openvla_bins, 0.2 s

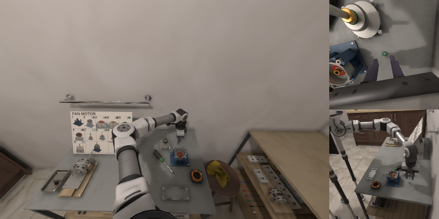R 104 217 812, 0 82 58, 3 -58 82, 31. Base. Camera 709, 0 -81 -58

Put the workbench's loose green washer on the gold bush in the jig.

128 131 131 128 128 128 72 128 128 128
